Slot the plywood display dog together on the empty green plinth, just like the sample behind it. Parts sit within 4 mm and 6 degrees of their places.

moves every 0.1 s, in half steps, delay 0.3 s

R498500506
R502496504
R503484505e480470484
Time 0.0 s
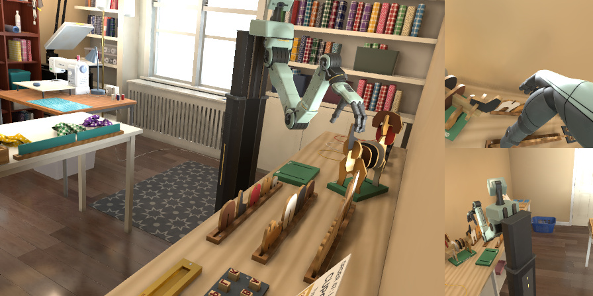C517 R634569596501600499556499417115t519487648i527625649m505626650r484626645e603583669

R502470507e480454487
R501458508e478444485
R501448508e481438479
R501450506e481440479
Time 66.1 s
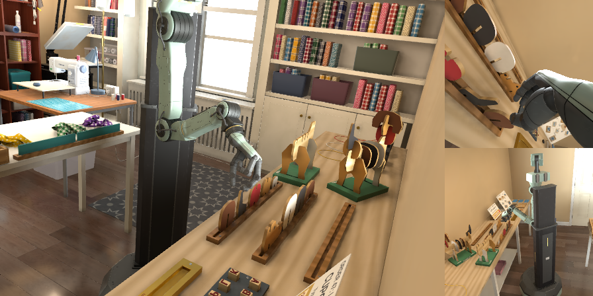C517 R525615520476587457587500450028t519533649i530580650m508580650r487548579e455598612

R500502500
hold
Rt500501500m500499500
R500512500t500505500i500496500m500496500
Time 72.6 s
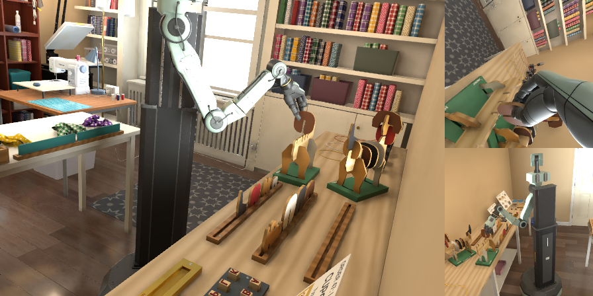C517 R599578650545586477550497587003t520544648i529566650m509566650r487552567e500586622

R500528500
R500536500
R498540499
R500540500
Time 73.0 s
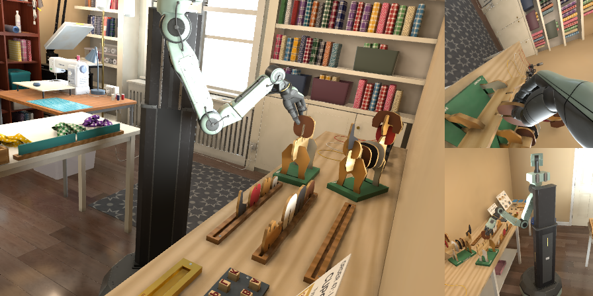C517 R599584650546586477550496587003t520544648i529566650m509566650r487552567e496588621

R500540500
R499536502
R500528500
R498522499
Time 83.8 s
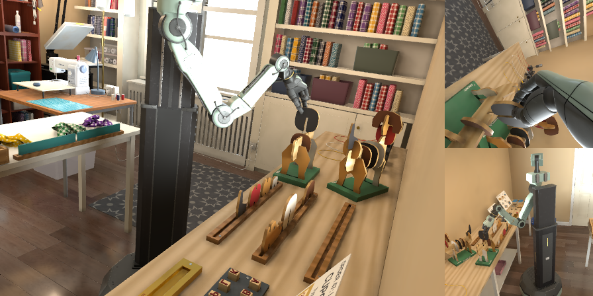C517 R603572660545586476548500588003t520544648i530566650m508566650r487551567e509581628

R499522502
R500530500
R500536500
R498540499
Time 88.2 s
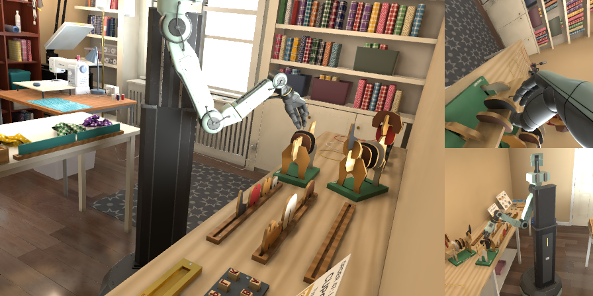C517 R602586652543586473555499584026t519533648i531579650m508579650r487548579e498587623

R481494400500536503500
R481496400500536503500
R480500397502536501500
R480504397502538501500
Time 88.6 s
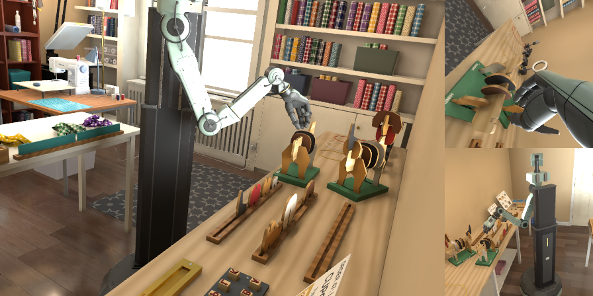C517 R597584630533587464575498566027t519533648i531579650m508579650r487548579e495589618

R481508400500538503500
R481510400500536503500
R481516400502536501500
R481522400502538501500
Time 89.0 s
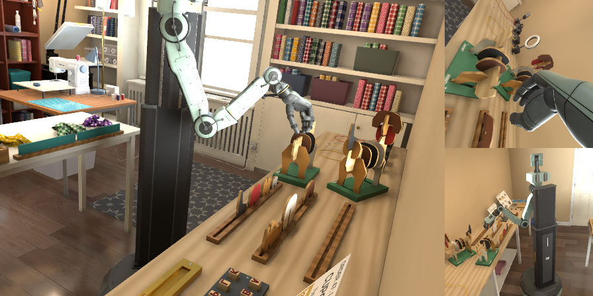C517 R593584607521589459590498543027t519533648i531579650m508579650r487548579e492590613

R481528402500538503500
R482530401500536500500
R482534404500536500500
R481538405500536500500
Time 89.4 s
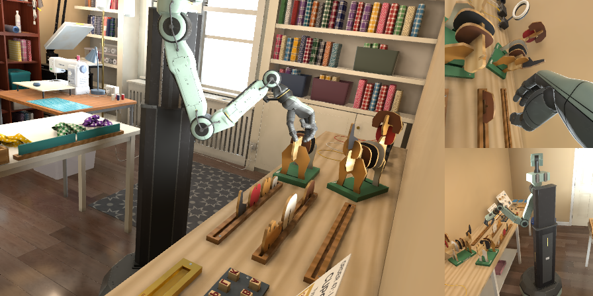C517 R588588585508590457599499516027t519533648i531579650m508579650r487548579e490591608

R482540404500536500500
R482542404502536501500
R481542405502536501500
R483542407501534498500
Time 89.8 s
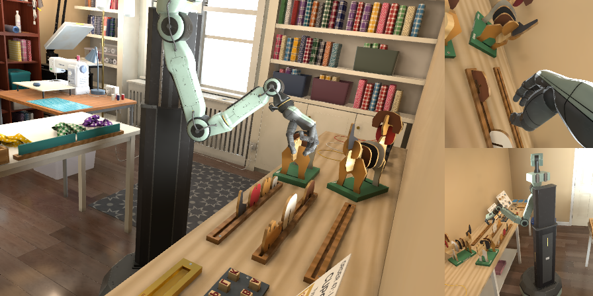C517 R584595563496590457599499488027t519533648i531579650m508579650r487548579e488591604

R485542411501532498500
R487540418500530500500
R491538444498520499500
R494536472498510499500
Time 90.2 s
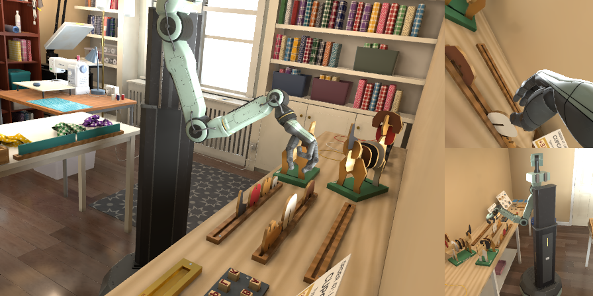C517 R579605543485591462593500462027t519533648i531579650m508579650r487548579e488591599

R498524493
R500508500
hold
R500500500
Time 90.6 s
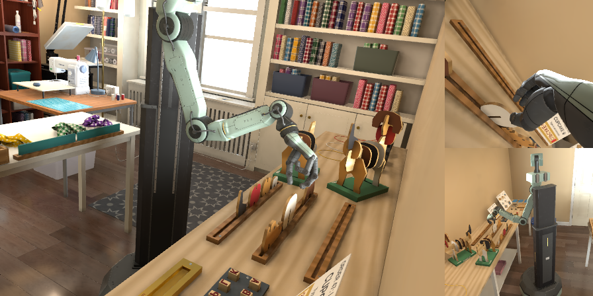C517 R577613532480592465587500450027t519533648i531579650m508579650r487548579e488590597

hold
hold
R500520500t500503500i500496500m500496500
R501542498t500505500i500494500m500495500
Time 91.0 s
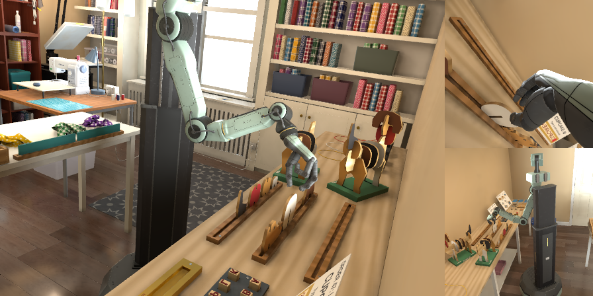C517 R577613532480591465587500451027t519533648i531579650m508579650r487548579e488591597

R500548497m500495500
R501540498t500504500i500494500m500495500
R500524500t500504500i500494500m500495500
Rt500504500i500494500m500495500
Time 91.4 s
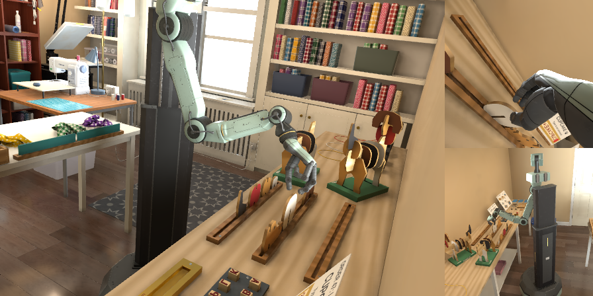C517 R577619532480591465587500451019t519536649i531575650m508575650r487548579e486591598

Rt500504500i500494500m500495500
Rt500504500i500494500m500495500
Rt500499500i500499500m500495500
Rm500494500
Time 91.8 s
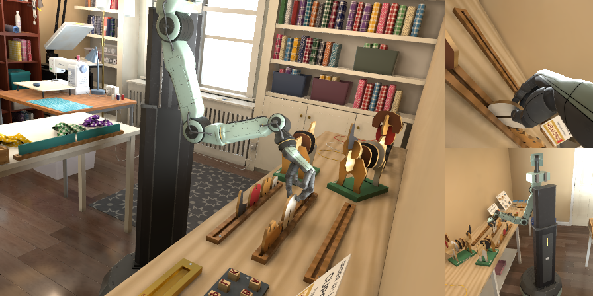C517 R577623532480591465587500451009t519541649i531568650m508569650r487548579e485592598

Rt501510497i498493498m500496498r500500499
Rt502522493i498489496m499494496r500500497
Rt503529490i497486495m499491494r500500496
Rm499490494
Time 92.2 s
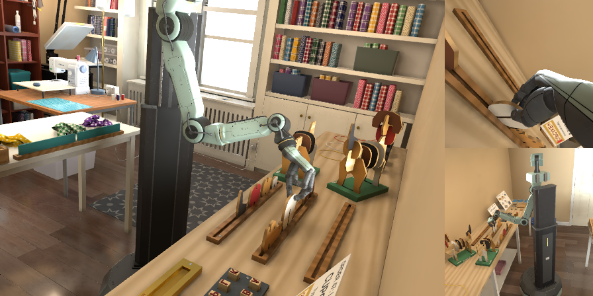C517 R577623532480591465587500451007t519539649i531566651m508564651r487548579e485592598

R500496500i497486494m499489494r500500497
R499476502r500500497
R501452508500498500500r500500497
R508438532500490500500r500501497
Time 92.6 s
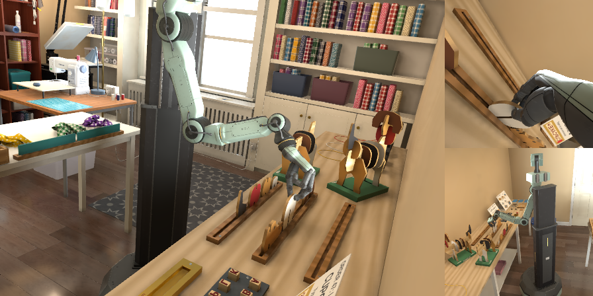C517 R577623532480591465587500451003t519543649i531565651m508565650r487548576e485592598

R513434557500482500500r500501497
R515438574500474500500
R517442581499472502500r500501497
R519444585500470503500
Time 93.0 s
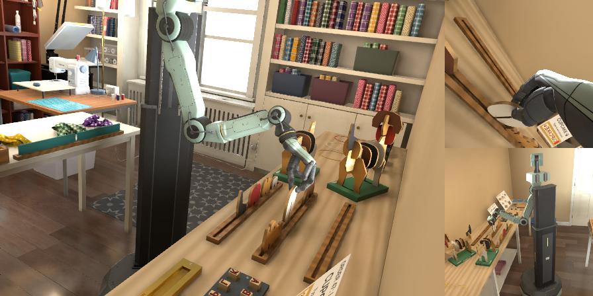C517 R578613537482591464589499455003t519543649i532564650m507566650r487549572e487591599

R519444585502470501500
R519444585500470500500r500502499
R519444585500470500500
R519444588502470501500
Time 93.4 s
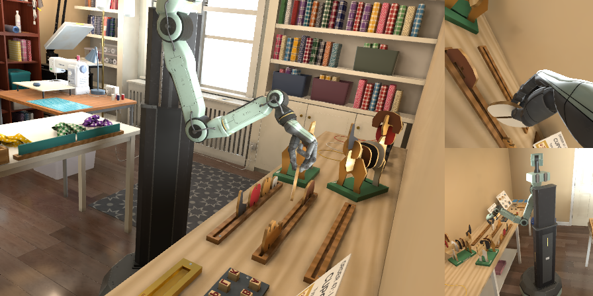C517 R582600554490591460597500476003t519543649i532564650m507566650r487550569e488591603

R518446586502470501500
R519448588502470501500
R519450588502470501500
R521452589500468500500
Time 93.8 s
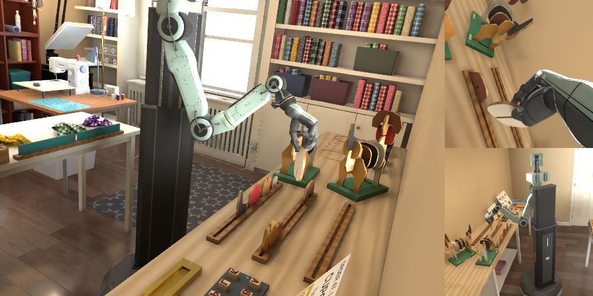C517 R587588573499591458600500498003t519543649i532564650m507566650r487552568e494589606

R521454592501468498500
R520458593503470500500
R520462593502470501500
R521466592500470500500
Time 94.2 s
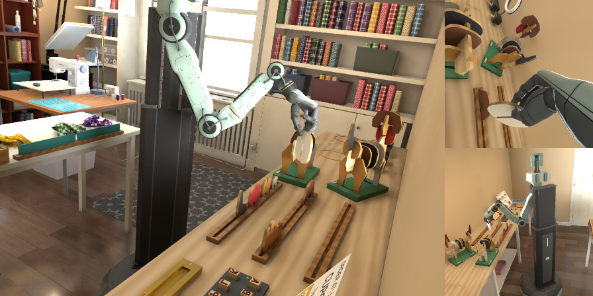C517 R591577592509591459598500521003t519543649i532564650m507566650r487552568e501586610

R522468594500470500500
R520472596500468500500t504526490i495486494
R520474596500468500500
R522478594503470500500
